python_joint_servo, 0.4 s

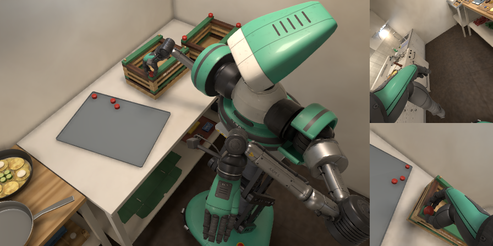R joints -30 3 85 133 27 -90 16, 35 -614 182, 0 -1 -100, 20 -98 1, 20, tips 15 30 124, 24 65 125, 6 65 125, -9 41 57, -22 41 51. L joints 107 53 -71 121 75 -115 87, 409 200 450, 0 1 -100, -87 -50 0, 96, tips 15 12 123, 21 -106 124, 4 -106 125, -13 -107 122, -28 -104 102. Torso joints 388. Base. Camera 674 420 1244, -40 -49 -77, -76 65 -3
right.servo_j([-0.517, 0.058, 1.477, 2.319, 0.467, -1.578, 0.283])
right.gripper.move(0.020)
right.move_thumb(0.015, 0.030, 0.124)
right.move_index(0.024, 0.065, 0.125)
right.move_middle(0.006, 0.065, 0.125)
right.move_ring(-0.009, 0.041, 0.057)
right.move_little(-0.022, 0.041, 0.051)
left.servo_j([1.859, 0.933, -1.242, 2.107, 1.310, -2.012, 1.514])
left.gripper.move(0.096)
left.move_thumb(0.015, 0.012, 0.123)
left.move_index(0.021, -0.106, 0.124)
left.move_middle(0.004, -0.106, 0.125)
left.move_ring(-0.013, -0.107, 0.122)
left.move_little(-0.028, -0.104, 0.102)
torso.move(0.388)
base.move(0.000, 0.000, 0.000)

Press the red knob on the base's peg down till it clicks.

right.servo_j([-0.514, 0.045, 1.464, 2.302, 0.459, -1.555, 0.277])
right.gripper.move(0.003)
right.move_thumb(0.016, 0.053, 0.116)
right.move_index(0.023, 0.054, 0.121)
right.move_middle(0.006, 0.053, 0.120)
right.move_ring(-0.011, 0.043, 0.056)
right.move_little(-0.021, 0.041, 0.052)
left.servo_j([1.861, 0.926, -1.243, 2.105, 1.311, -2.015, 1.517])
